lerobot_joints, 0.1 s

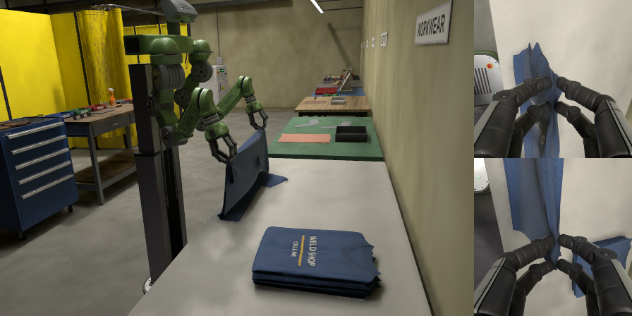R joints 35 -39 69 103 127 155 87, 388 -345 1058, 34 0 -94, 94 0 34, 1, tips 18 -3 147, 18 14 147, -18 12 147, -18 -5 146. L joints 16 -41 62 115 118 157 -81, 388 261 1058, 34 0 -94, 94 0 34, 2, tips 18 10 147, 18 -8 146, -18 -7 146, -18 10 147. Torso joints 787. Base. Camera 821 -1618 1448, -28 92 -28, 96 28 -5
{"right_j1.pos": 35.1, "right_j2.pos": -39.0, "right_j3.pos": 69.1, "right_j4.pos": 102.8, "right_j5.pos": 127.4, "right_j6.pos": 154.6, "right_j7.pos": 86.6, "right_grip.pos": 1, "right_thumb_x.pos": 18.0, "right_thumb_y.pos": -3.3, "right_thumb_z.pos": 146.7, "right_index_x.pos": 18.4, "right_index_y.pos": 13.6, "right_index_z.pos": 147.4, "right_middle_x.pos": -18.4, "right_middle_y.pos": 11.7, "right_middle_z.pos": 147.3, "right_ring_x.pos": -18.4, "right_ring_y.pos": -5.1, "right_ring_z.pos": 146.3, "left_j1.pos": 16.4, "left_j2.pos": -41.0, "left_j3.pos": 62.1, "left_j4.pos": 115.0, "left_j5.pos": 117.8, "left_j6.pos": 157.5, "left_j7.pos": -81.3, "left_grip.pos": 2, "left_thumb_x.pos": 18.4, "left_thumb_y.pos": 10.2, "left_thumb_z.pos": 147.1, "left_index_x.pos": 18.4, "left_index_y.pos": -8.1, "left_index_z.pos": 146.1, "left_middle_x.pos": -18.4, "left_middle_y.pos": -6.8, "left_middle_z.pos": 146.4, "left_ring_x.pos": -18.4, "left_ring_y.pos": 9.7, "left_ring_z.pos": 146.8, "t1.pos": 786.8, "forward.pos": 0.0, "left.pos": 0.0, "turn_left.pos": 0.0}

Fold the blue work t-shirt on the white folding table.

{"right_j1.pos": 35.3, "right_j2.pos": -39.3, "right_j3.pos": 69.1, "right_j4.pos": 103.2, "right_j5.pos": 127.6, "right_j6.pos": 154.6, "right_j7.pos": 86.4, "right_grip.pos": 0, "right_thumb_x.pos": 18.1, "right_thumb_y.pos": 22.3, "right_thumb_z.pos": 130.5, "right_index_x.pos": 18.4, "right_index_y.pos": -23.8, "right_index_z.pos": 125.0, "right_middle_x.pos": -18.4, "right_middle_y.pos": -26.0, "right_middle_z.pos": 123.6, "right_ring_x.pos": -18.4, "right_ring_y.pos": 27.8, "right_ring_z.pos": 123.6, "left_j1.pos": 16.6, "left_j2.pos": -41.3, "left_j3.pos": 62.0, "left_j4.pos": 115.5, "left_j5.pos": 118.0, "left_j6.pos": 157.4, "left_j7.pos": -81.4, "left_grip.pos": 0, "left_thumb_x.pos": 18.2, "left_thumb_y.pos": -15.8, "left_thumb_z.pos": 132.2, "left_index_x.pos": 18.4, "left_index_y.pos": 26.8, "left_index_z.pos": 123.9, "left_middle_x.pos": -18.4, "left_middle_y.pos": 27.5, "left_middle_z.pos": 123.1, "left_ring_x.pos": -18.4, "left_ring_y.pos": -26.2, "left_ring_z.pos": 123.8, "t1.pos": 786.9, "forward.pos": -25.9, "left.pos": 0.0, "turn_left.pos": 0.1}
